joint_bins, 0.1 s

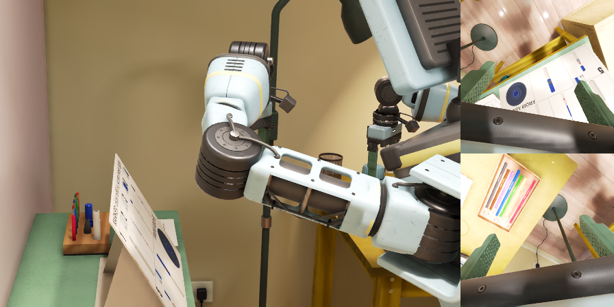R joints 113 74 -78 104 91 -99 30, 460 -440 176, -1 0 -100, 0 100 0, 110. L joints 131 32 -75 94 -76 110 -113, 490 154 323, 0 0 -100, 0 100 0, 110. Torso joints 405. Base. Camera -312 1311 762, 56 -78 -29, -80 -59 3

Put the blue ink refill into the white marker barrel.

128 128 128 128 128 128 128 255 128 128 128 128 128 128 128 255 128 147 126 127
